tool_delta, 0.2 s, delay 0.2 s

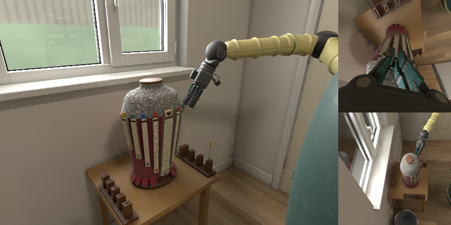R 88 267 846, -44 90 -1, -3 -3 -100, 11. Base. Camera 627, 0 35 94, 100 0 0

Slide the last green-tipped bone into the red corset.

R501500503499500500514 B500500500
